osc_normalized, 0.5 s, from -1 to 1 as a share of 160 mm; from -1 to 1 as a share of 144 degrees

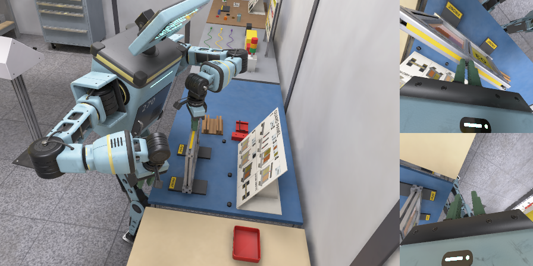R 318 -384 229, -30 0 -95, -47 -87 14, 24. L 326 -34 256, 0 1 -100, -70 71 1, 8. Base. Camera 775 -950 1043, -33 71 -63, 88 46 6

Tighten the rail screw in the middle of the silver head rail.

[0.000, 0.000, 0.000, 0.000, 0.000, 0.000, 0.56, 0.000, 0.000, 0.000, 0.000, 0.000, -0.091, 1.00, 0.000, 0.000, 0.000]
